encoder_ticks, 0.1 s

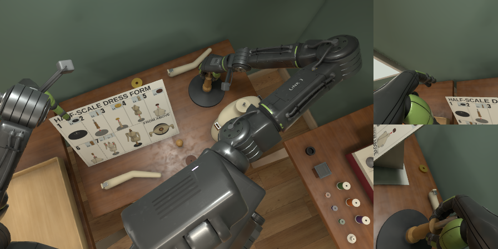R joints 46 112 -88 123 72 -12 10, 287 -452 142, 0 -2 -100, 97 22 0, 18, tips 16 31 124, 24 64 125, 6 63 125, -10 43 56, -22 42 51. L joints 114 17 -78 92 77 -98 72, 492 7 490, 0 0 -100, -100 0 0, 96, tips 15 12 123, 23 -106 124, 6 -106 125, -10 -40 66, -21 -39 59. Torso joints 466. Base. Camera 69 -40 1109, 17 -19 -97, -79 -61 -1
2573,3319,1049,3446,2863,1907,2162,18,16,31,124,24,64,125,6,63,125,-10,43,56,-22,42,51,3341,2246,1162,3090,2929,931,2867,96,15,12,123,23,-106,124,6,-106,125,-10,-40,66,-21,-39,59,466,0,0,2048

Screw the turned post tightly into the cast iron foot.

2743,3327,924,3488,2616,1808,2448,3,19,45,120,22,56,123,6,57,123,-10,43,55,-21,41,51,3341,2247,1163,3092,2929,930,2868,96,15,12,123,23,-106,124,6,-106,125,-10,-40,66,-21,-39,60,466,0,0,2048
